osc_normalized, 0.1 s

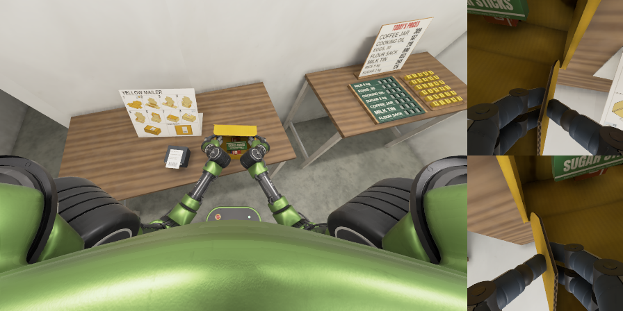R 540 -119 163, 83 12 -54, -3 99 16, 0, tips 0 -5 144, 12 8 146, -12 7 147. L 543 98 162, 82 -14 -55, 6 99 -16, 0, tips 0 8 143, 12 -5 145, -12 -5 146. Base. Head 0 66. Camera 92 0 911, 41 0 -91, 0 -100 0

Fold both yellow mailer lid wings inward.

[-0.044, -0.005, -0.090, -0.007, -0.151, 0.001, 1.00, 0.000, -0.006, 0.004, 0.000, -0.007, -0.005, 0.000, 0.000, 0.000, -0.045, 0.006, -0.093, 0.001, -0.152, -0.006, 0.99, 0.000, 0.000, 0.000, 0.000, 0.000, 0.000, 0.000, 0.000, 0.000, 0.000, 0.000, 0.000, 0.000, 0.000]
